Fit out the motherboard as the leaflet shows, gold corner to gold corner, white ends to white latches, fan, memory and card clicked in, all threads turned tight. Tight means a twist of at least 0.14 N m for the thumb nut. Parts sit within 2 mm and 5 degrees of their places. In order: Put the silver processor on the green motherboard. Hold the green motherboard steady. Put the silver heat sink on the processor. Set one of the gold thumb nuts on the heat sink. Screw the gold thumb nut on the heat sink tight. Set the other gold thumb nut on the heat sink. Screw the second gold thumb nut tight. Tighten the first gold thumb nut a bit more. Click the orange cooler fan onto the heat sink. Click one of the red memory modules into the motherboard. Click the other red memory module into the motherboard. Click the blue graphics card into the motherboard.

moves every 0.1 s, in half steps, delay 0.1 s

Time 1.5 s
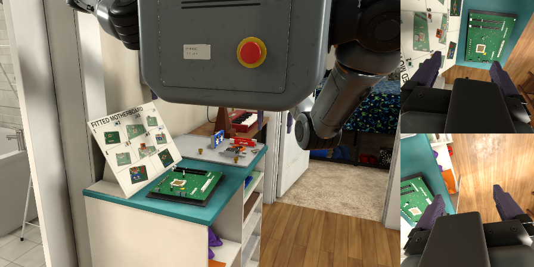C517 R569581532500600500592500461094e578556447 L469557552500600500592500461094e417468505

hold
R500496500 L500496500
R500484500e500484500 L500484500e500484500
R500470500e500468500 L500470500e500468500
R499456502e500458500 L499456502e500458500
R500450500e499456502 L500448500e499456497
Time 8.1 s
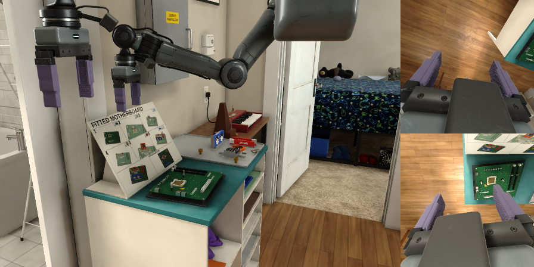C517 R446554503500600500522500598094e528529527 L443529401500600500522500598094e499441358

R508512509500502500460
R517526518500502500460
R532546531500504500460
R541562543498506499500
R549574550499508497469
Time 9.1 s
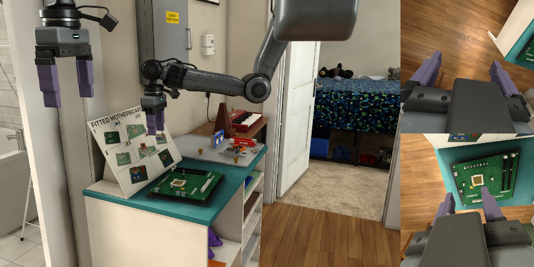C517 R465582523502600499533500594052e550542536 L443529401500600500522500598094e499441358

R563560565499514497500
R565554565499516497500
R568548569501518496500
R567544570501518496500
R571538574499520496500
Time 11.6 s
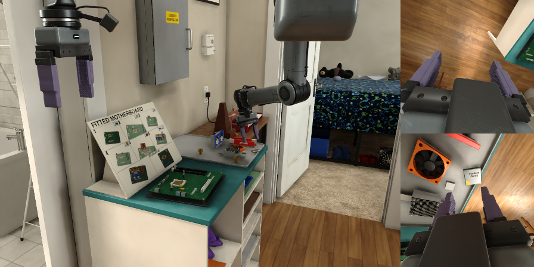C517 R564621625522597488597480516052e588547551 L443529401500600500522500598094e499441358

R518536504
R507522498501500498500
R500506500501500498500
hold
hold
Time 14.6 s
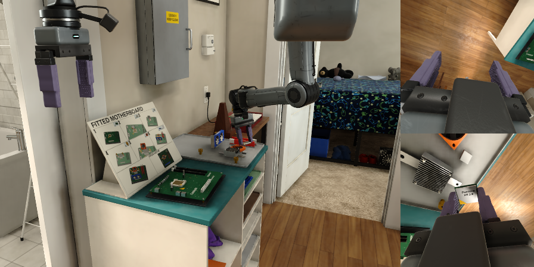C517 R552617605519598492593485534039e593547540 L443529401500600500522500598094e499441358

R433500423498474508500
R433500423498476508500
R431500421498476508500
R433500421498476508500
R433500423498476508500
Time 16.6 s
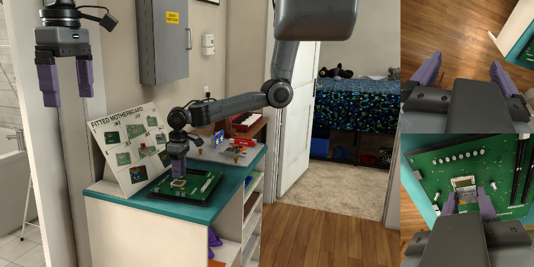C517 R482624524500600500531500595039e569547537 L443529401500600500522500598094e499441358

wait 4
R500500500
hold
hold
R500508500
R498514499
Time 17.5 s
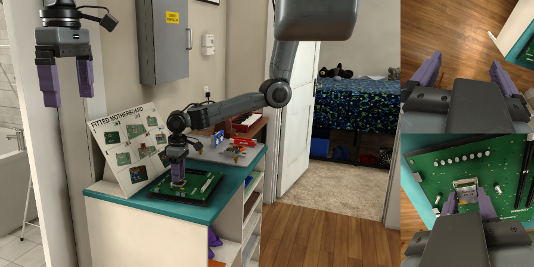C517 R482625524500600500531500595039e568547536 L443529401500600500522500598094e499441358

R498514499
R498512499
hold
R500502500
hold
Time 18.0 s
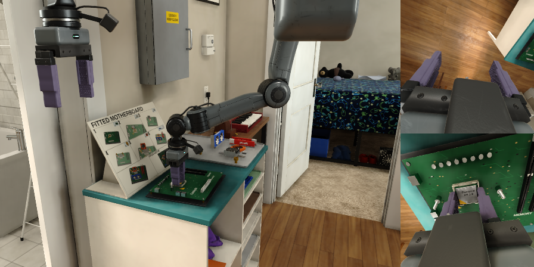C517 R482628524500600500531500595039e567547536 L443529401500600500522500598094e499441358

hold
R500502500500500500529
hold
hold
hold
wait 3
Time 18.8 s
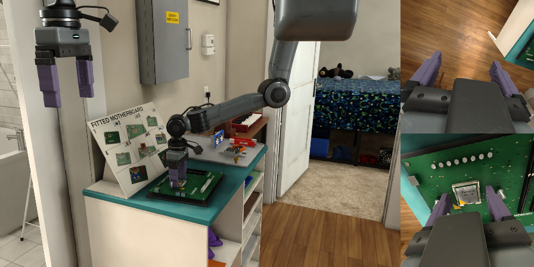C517 R482629524500600500531500595068e567547536 L443529401500600500522500598094e499441358

hold
R500492500
R500478500
R500472500
R500472500
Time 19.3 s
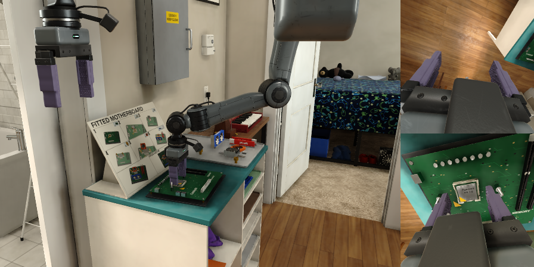C517 R481625524500600500530500595068e568547536 L443529401500600500522500598094e499441358

R502480501500500500500
hold
hold
hold
hold
R506486513
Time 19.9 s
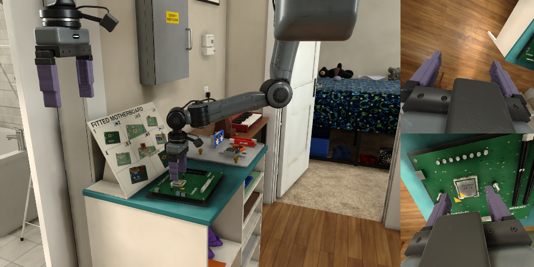C517 R482622524500600500530500595068e569547537 L443529401500600500522500598094e499441358

R518472529500502500500
R536478556500504500500
R552490578500504500500
R559496589500504500500
R561500591500506500500
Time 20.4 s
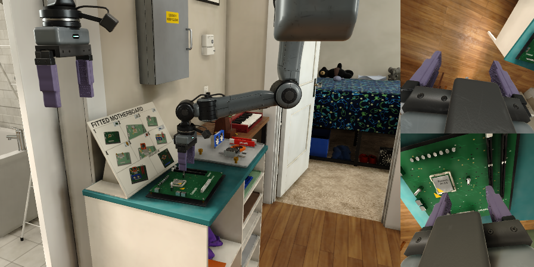C517 R491617538500600500533500594068e578548539 L443529401500600500522500598094e499441358

R561502591500506500500
R561500591500506500500
R558500593503506499500
R559500591503506499500
R559500591500506500500
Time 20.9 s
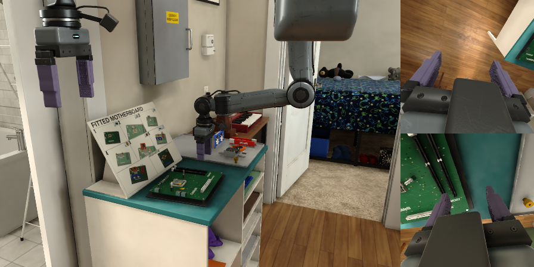C517 R507618564500600500538500592068e591547537 L443529401500600500522500598094e499441358

R559500591500504500500
R558500593500504500500
R560500593503506499500
R561502591503506499500
R559502591500506500500
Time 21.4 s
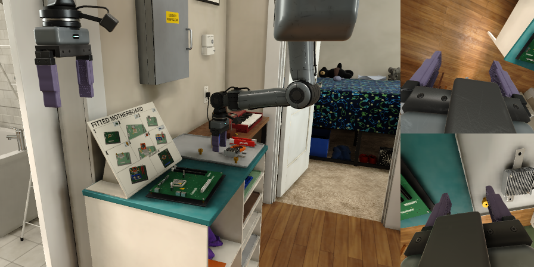C517 R525618592500600500543500590068e591547531 L443529401500600500522500598094e499441358

R554502585500506500500
R550506578
R541518562501504498500
R525524540
R511516518
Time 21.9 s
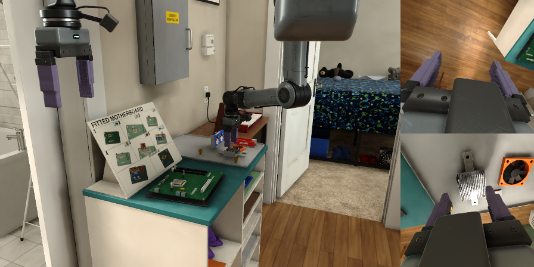C517 R537621611500600499547501588068e584548536 L443529401500600500522500598094e499441358

hold
hold
hold
R501514498502500501500
R503526499
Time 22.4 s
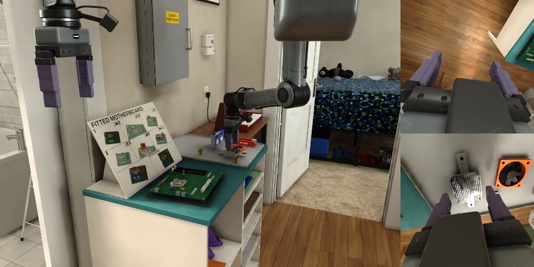C517 R537623611500600500547500588068e585548537 L443529401500600500522500598094e499441358

R503530499
R498530499
R498528499
R500524500
R500514500
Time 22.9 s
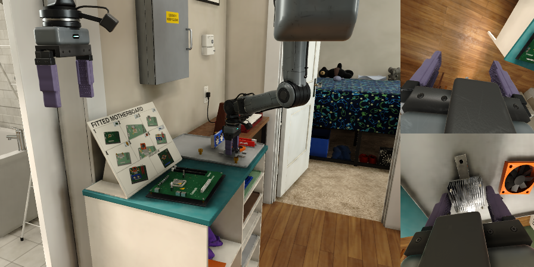C517 R538631611500600500547500588068e585548540 L443529401500600500522500598094e499441358

hold
hold
R500500500500500500460
R500500500500500500460
R500500500500500500460
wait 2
R500500500500500500460
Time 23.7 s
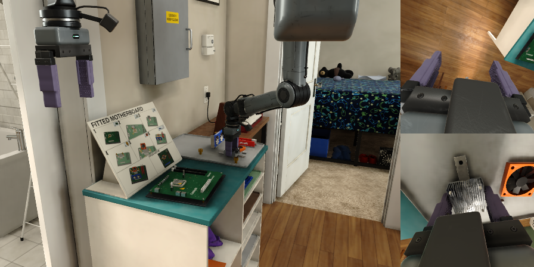C517 R538631611500600500547500588058e585548540 L443529401500600500522500598094e499441358

R500496500500500500490
R499474497500500500490
R496448494500498500490
R485428480500488500500
R475422462500476500500
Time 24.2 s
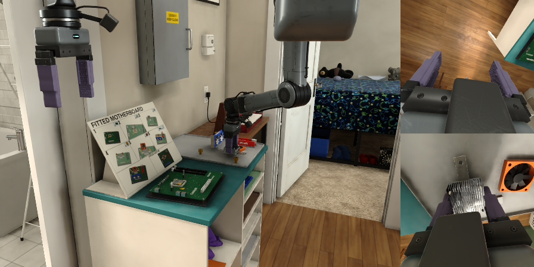C517 R537624610500600501545500589057e586548536 L443529401500600500522500598094e499441358

R458444436500464500500
R446472419498454499500
R441490411498448499500
R439496411500446500500
R439500409500446500500
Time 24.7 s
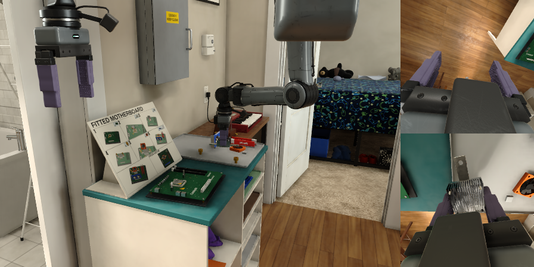C517 R525613592500600500511500599057e590547531 L443529401500600500522500598094e499441358

R439500409500446500500
R439500409498446499500
R438500408497446501500
R436500407499446502500
R439500409500448500500
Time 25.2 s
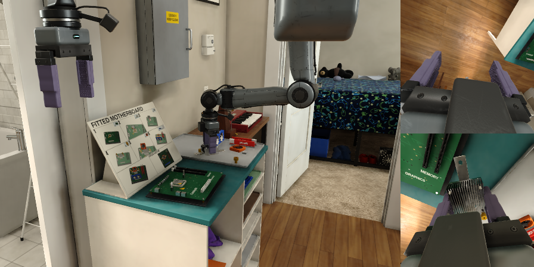C517 R507613564500600500456500590057e591547538 L443529401500600500522500598094e499441358

R439500409498448499500
R439500409498448499500
R439500409500448500500
R441500411499448502500
R443502416497450501500
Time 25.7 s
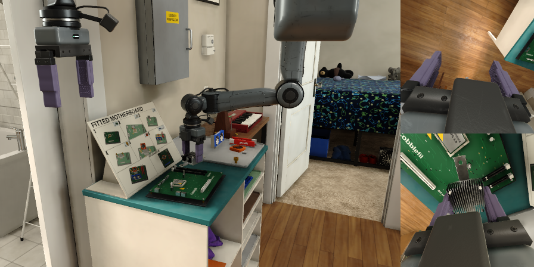C517 R493613541500600501421500561057e580548542 L443529401500600500522500598094e499441358

R449508424498456499500
R466518449500470500500
R483526475499484502500
R496520492
hold
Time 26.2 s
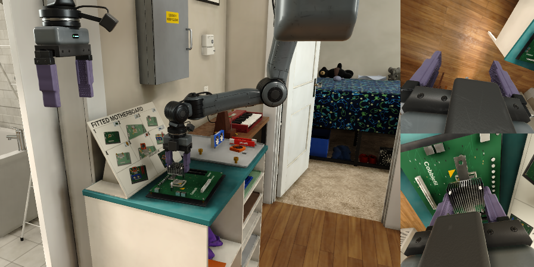C517 R482618524500600500405500530057e566547544 L443529401500600500522500598094e499441358

R498498499
hold
hold
R499504502
R499510502501500498500
R499512502
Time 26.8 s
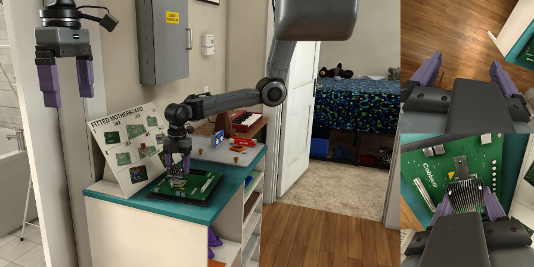C517 R481619524500600500405500531057e565547544 L443529401500600500522500598094e499441358

R497508501
R499504502
hold
hold
R500508500
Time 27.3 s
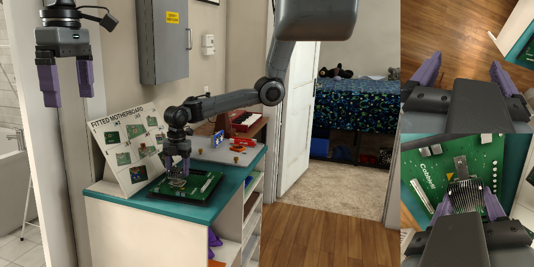C517 R481621524500600500405500531057e565546545 L443529401500600500522500598094e499441358

R500516500
R500516500
R500514500
R500508500
hold
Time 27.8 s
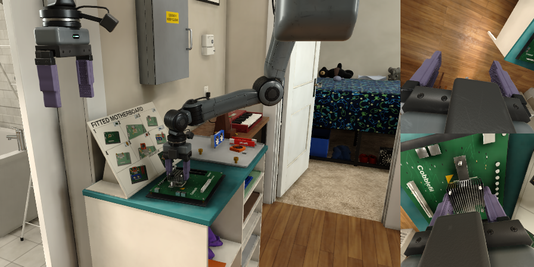C517 R481625524500600500405500531057e564546546 L443529401500600500522500598094e499441358

hold
R500502500500500500510
R500502500500500500508
hold
hold
R500490500
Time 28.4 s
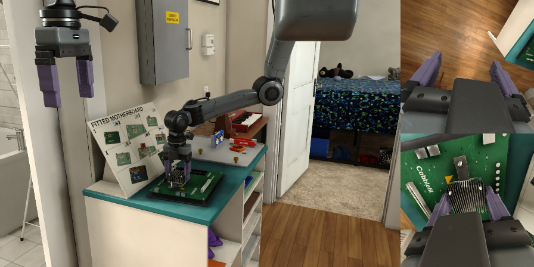C517 R481625524500600500405500531065e564546546 L443529401500600500522500598094e499441358

R500472500
R500460500
R500458500
R502470501
R500486500
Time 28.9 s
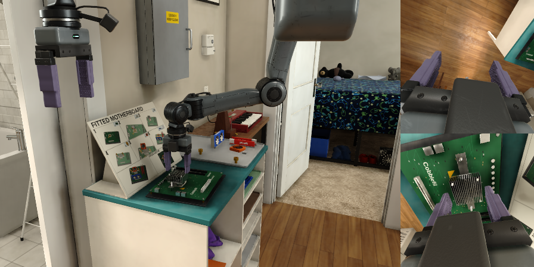C517 R481616524500600500405500531065e566547543 L443529401500600500522500598094e499441358

hold
hold
hold
R518500516500500500462
R536500537
R557502559
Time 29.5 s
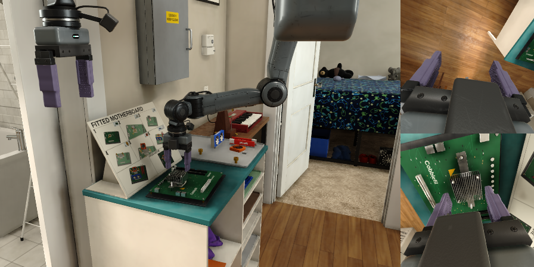C517 R484615527500600500405500531065e570547543 L443529401500600500522500598094e499441358

R566500570
R571500578500498500500
R573502581
R573502579
R574500577
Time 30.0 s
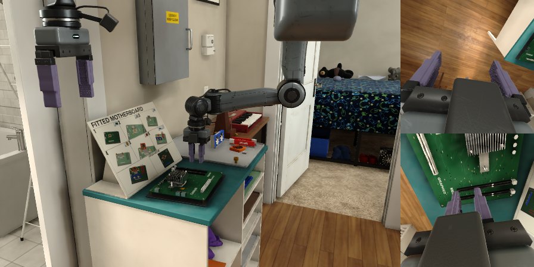C517 R500615545500600500405500530027e586548543 L443529401500600500522500598094e499441358

R574500577
R573500579
R573500579
R573502579
R571502578
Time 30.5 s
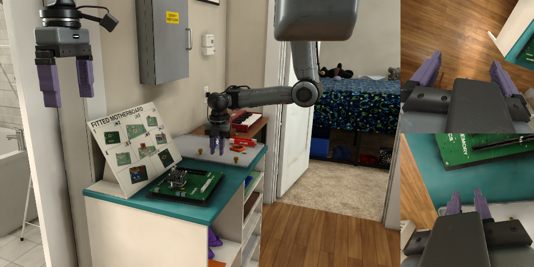C517 R523615569500600499405500530027e599546537 L443529401500600500522500598094e499441358

R570504576501498498500
R564516567
R551528557
R536538539
R517542520
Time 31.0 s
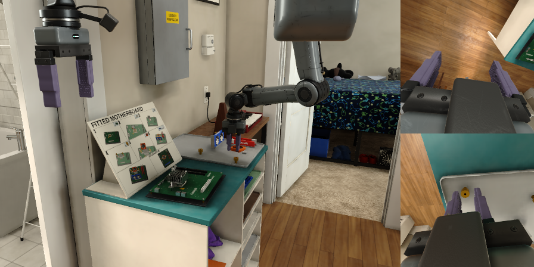C517 R539620588500600500404500529027e604544542 L443529401500600500522500598094e499441358

R506528506
hold
R500500500
hold
R500502500
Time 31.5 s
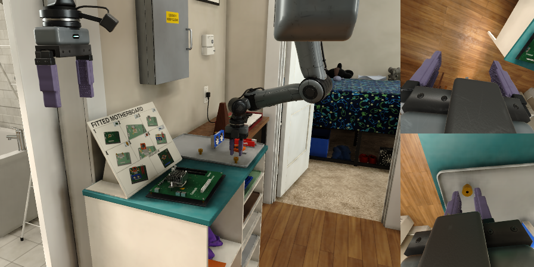C517 R541625589500600500404501529027e607543546 L443529401500600500522500598094e499441358

R500514500502498501500
R500524500502496501500
R502528501
R500526500
R500516500
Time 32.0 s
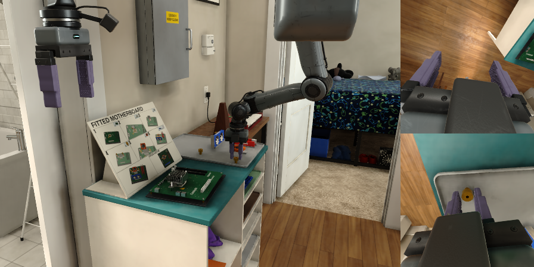C517 R541631589500600501404500527027e609542551 L443529401500600500522500598094e499441358

hold
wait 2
R500500500500500500495
hold
hold
R500500500500500500495
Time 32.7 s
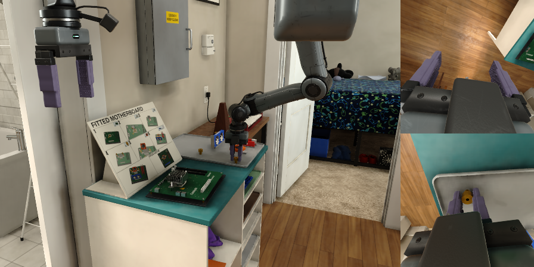C517 R541632589500600501404500527022e610542551 L443529401500600500522500598094e499441358

hold
hold
R498486499
R499466497500498500495
R492442491499492502500
R485424482498482499500e453520436
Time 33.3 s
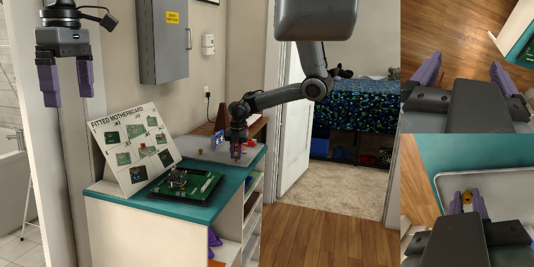C517 R541628589500600501404500527021e609542550 L443529401500600500522500598094e499441358

R471428465499466497500e431522423
R453450445501448498500e438516431
R443474431501434498500e464508457
R440490426498430499500e485504493
R438496425500428500500e494502519
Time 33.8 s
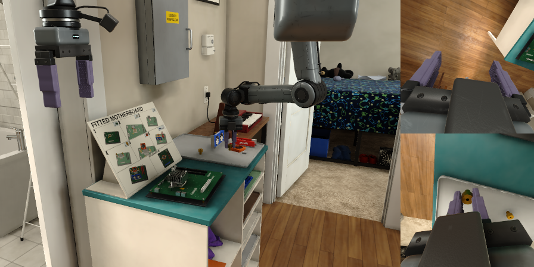C517 R530612575500600501402500481021e597546534 L443529401500600500522500598094e499441358

R438500427500428500500e487504525
R438502425497430501500e474506523
R437500423497430501500e468504521
R438500425500428500500e460506519
R438500425500428500500e455506515
